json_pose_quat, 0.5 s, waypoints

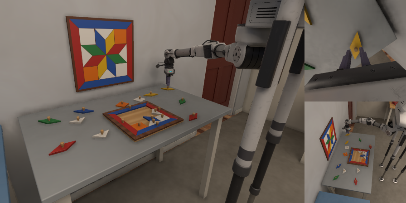R 891 -225 51, 0 0 -100, 86 -51 0, 26. Base. Camera -56 736 449, 70 -60 -38, -64 -77 3
{"arm": {"position": [0.891, -0.225, 0.051], "rotation": [0.002, -0.868, -0.496, 0.001], "gripper": 0.026}, "base": [0.000, 0.000, 0.000]}

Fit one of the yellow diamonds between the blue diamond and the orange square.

{"arm": {"position": [0.893, -0.226, 0.028]}}
